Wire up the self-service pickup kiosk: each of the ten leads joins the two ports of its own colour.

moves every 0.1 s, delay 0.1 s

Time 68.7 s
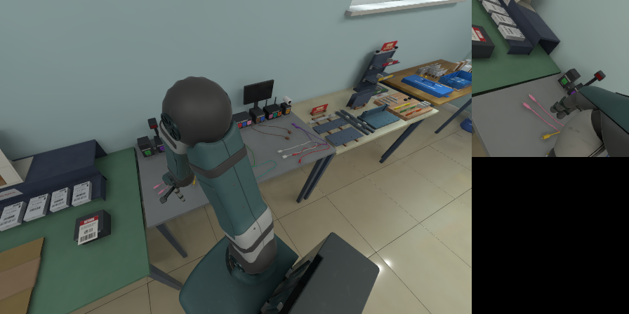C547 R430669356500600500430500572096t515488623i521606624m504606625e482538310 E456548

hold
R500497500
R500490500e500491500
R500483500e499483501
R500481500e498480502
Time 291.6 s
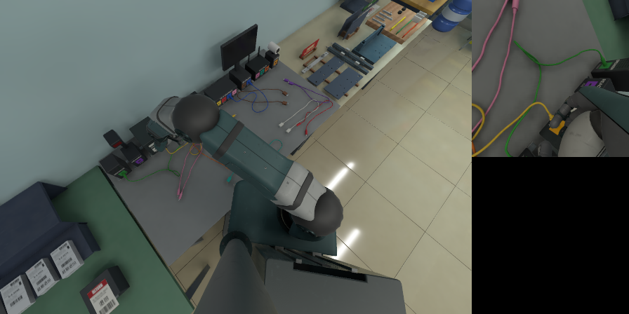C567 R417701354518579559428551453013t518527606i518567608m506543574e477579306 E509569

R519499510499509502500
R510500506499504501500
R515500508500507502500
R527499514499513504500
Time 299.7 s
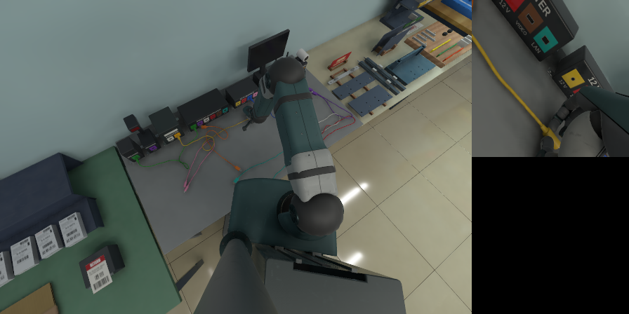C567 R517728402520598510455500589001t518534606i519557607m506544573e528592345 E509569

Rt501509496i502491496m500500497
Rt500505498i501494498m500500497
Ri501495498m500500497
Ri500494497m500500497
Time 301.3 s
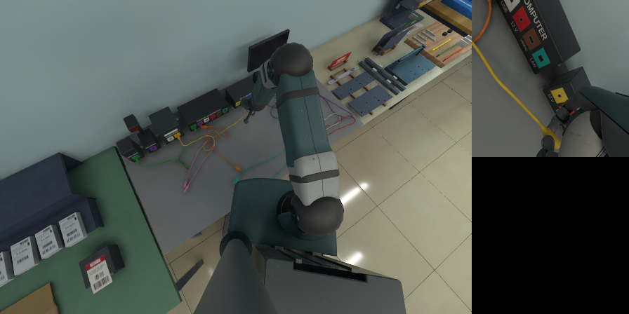C567 R515713404533594511438513578001t518535606i519557607m506545563e527580340 E509569

R497493503498491494500
R495489505496484490500
R494488506495479487500
R493491505494478487500
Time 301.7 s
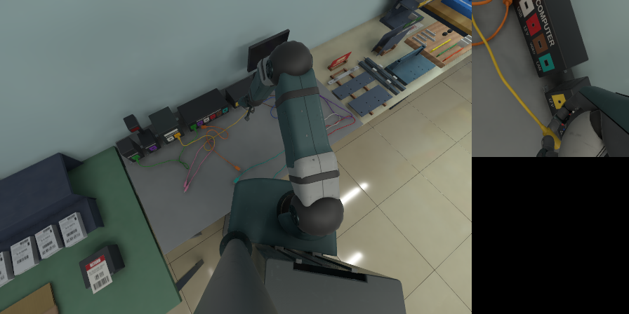C567 R514710405540591513428523566001t518535606i519557607m506545563e526578339 E509569

R493494505494478488500
R494496505494479489500
R496498504496484492500
R497500503498489495500
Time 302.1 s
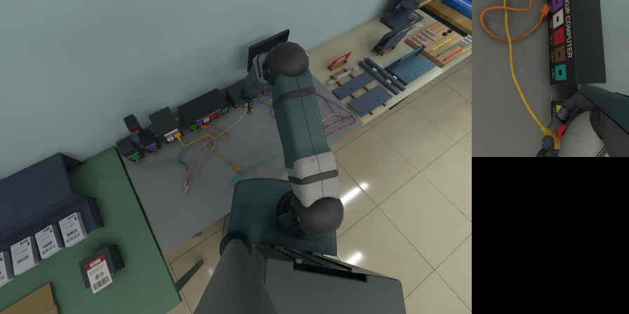C567 R512707408550584520417540539001t518535606i519557607m506545563e524578339 E509569

R497500502498493497500
R497500501498493497500
R496501503497487494500
R495503505495480492500
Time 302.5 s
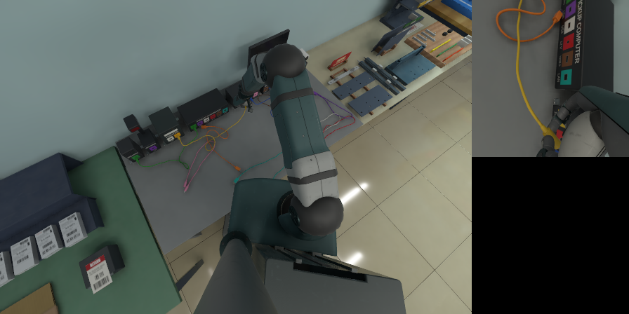C567 R511707409552582524415546528001t518535606i519557607m506545563e523580339 E509569

R494506505494477491500
R494508505494476491500i502493496
R494511505494476492500t501507497i502492495
R494514505494477493500t501506498i501493496
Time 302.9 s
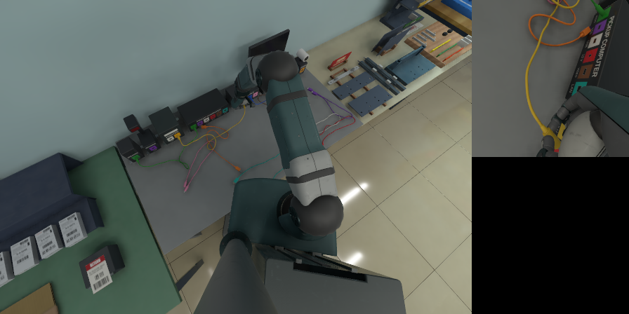C567 R509709411553578535418557496001t518535606i519557607m506545563e520585341 E509569

R494516504494479494500t501507497i501492495
R495516504495481495500t501508497i501490495
R496515504495482496500t501507497i502491495
R497514503496483496500t500506498i501493496
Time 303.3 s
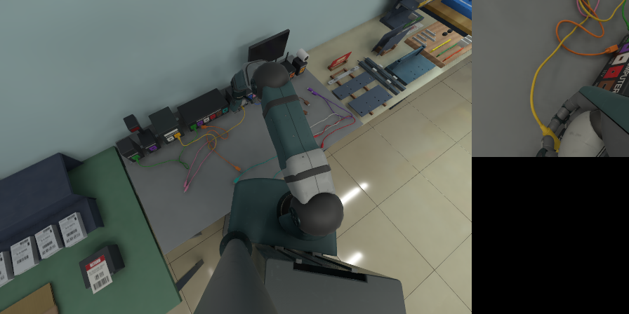C567 R506716413548576543429563468001t518535606i519556607m506545563e518594343 E509569

R498509502497489498500t500505498
R499503501i501494496
hold
hold
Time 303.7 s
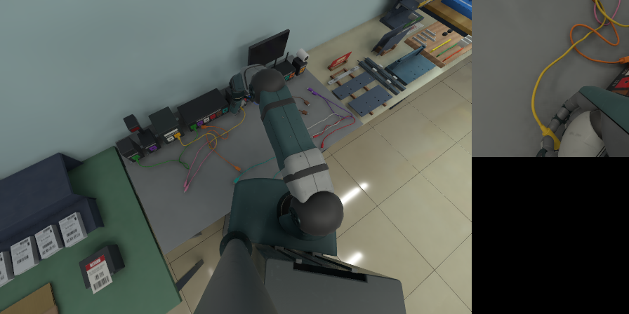C567 R505719414544577547436563457001t518535606i519556607m506545563e517600344 E509569

hold
R500500500500500500500
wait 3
R500500501
R499500502
R499501503501499500500
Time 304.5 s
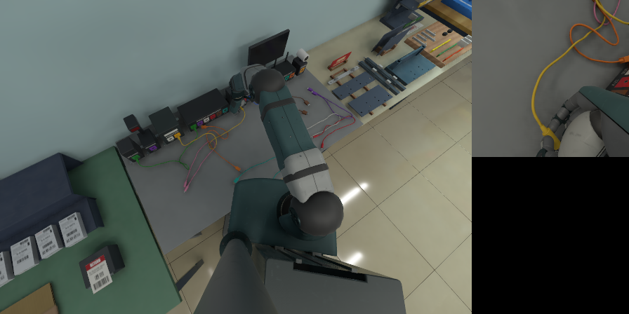C567 R505719415544577547436563457001t518535606i519557607m506545563e517600344 E509569

R499501503
R499501502
R499500502
R499501502
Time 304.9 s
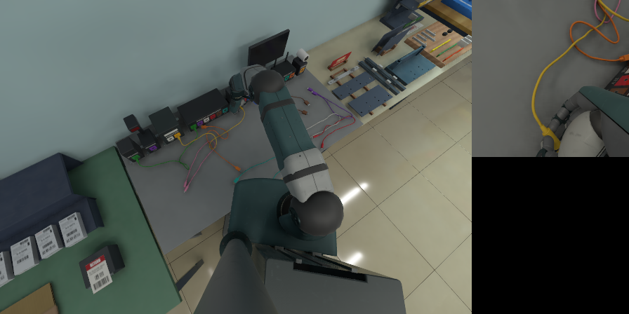C567 R504719416544576548436563457001t518535606i519557607m506545563e517601344 E509569

R499501502
R499500502500499500500
R498499503
R498499503
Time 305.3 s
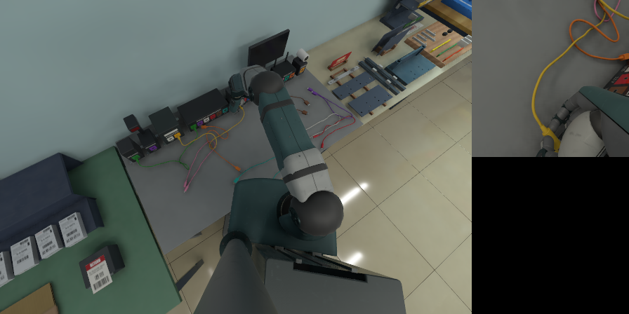C567 R504719417543576548436564456001t518535606i519557607m506545563e517602344 E509569

R498500503
R499499502
R499499501
R499500501
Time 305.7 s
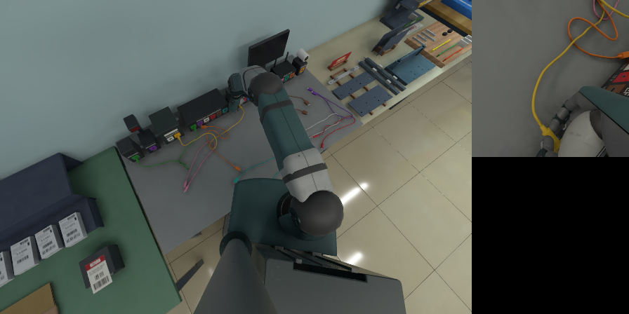C567 R503719418543576548436564456001t518535606i519557607m506545563e517603344 E509569

R499502501
hold
R499500502
R499499503
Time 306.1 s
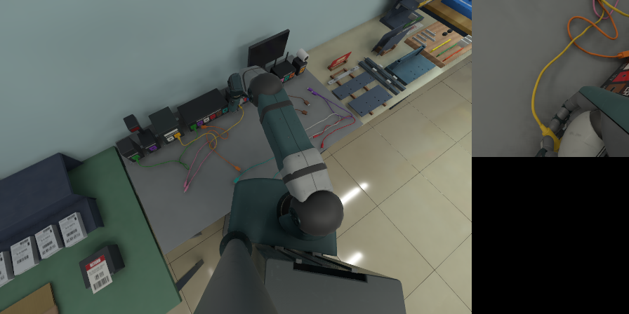C567 R503720418543576548436564456001t518535606i519556607m506545563e517604344 E509569

R499500503
R499500502t500507498i501492496
Rt501508497i502491495
Rt500509496i502490494
